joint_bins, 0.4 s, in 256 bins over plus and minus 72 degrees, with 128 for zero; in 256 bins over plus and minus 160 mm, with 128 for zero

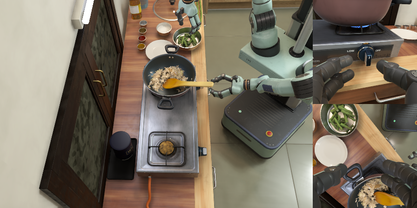R joints -53 -1 -70 99 -47 91 -130, 435 -469 1104, 0 0 -100, 0 100 0, 66, tips 0 -45 177, 15 43 178, -15 43 178. L joints -5 63 23 134 3 -69 72, 483 -198 847, 50 -79 -34, -82 -56 10, 44, tips 0 34 177, 15 -32 178, -15 -32 178. Torso joints 451. Camera 1370 408 2325, -32 -43 -84, -73 68 -6

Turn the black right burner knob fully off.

128 128 128 128 128 128 128 112 128 128 128 128 128 128 128 128 128 128 134 127 127 128 119 126 72 128 128 128 128 128 128 128 128 128 128
